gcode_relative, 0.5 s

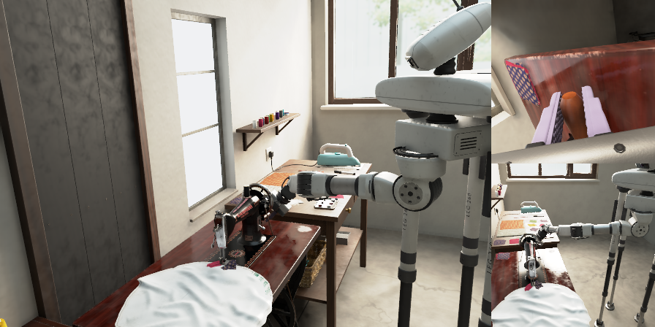R 385 -759 792, 47 -47 -74, -52 54 -67, 23. Camera 1022 838 1467, -32 -92 -24, -94 34 -5

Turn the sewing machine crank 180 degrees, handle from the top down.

G91 G1 X0.2 Y0.0 Z-0.8 A0.0 B0.0 C0.0 S32.8
